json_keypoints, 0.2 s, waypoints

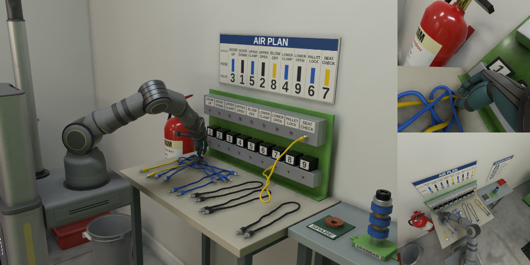R 590 77 880, 9 15 -98, 85 50 15, 13, tips 13 27 105, 18 52 106, 4 52 105. Base. Camera -355 -1158 1426, 58 77 -28, 80 -60 0
{"arm": {"points": [580.2, 58.9, 997.8, 576.5, 69.3, 877.2, 604.4, 85.6, 882.2], "thumb": [12.6, 26.8, 104.7], "index": [17.7, 51.9, 105.5], "middle": [3.5, 52.3, 104.9]}, "base": [0.0, 0.0, 0.000]}

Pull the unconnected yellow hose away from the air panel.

{"arm": {"points": [581.6, 60.9, 996.7, 576.9, 70.1, 876.0, 604.9, 87.1, 880.8], "thumb": [12.6, 25.9, 105.0], "index": [17.7, 52.3, 104.7], "middle": [3.5, 52.5, 104.9]}, "base": [0.0, 0.1, 0.000]}
